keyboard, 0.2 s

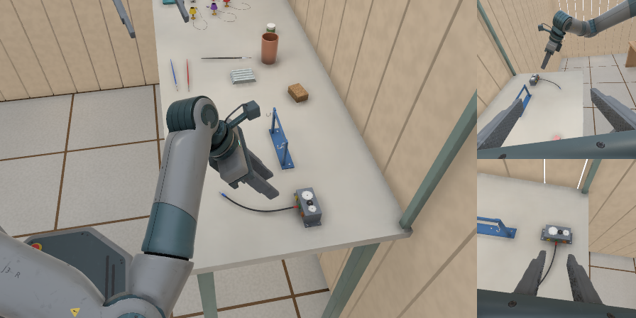R 68 673 512, 55 83 10, 18 0 -98, 40. L -194 514 885, 41 43 -80, -90 6 -43, 128. Camera 1599, 0 76 65, 100 0 0

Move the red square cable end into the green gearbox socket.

esc
